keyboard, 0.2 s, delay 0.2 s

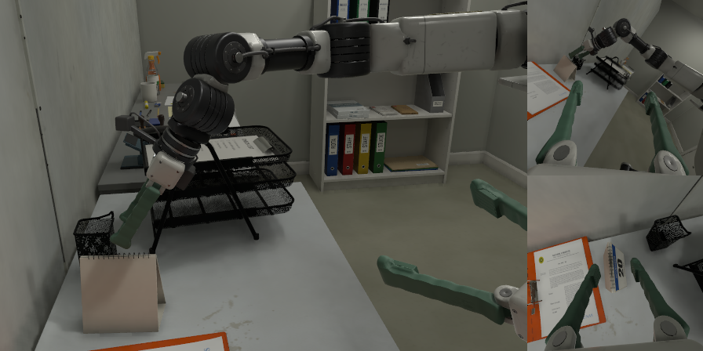R -237 381 739, -56 82 -2, -7 -2 100, 62. L 179 239 447, -47 7 88, 79 -40 46, 124. Camera 561, 0 36 93, 100 1 0

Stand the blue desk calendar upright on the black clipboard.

R> f6 s1
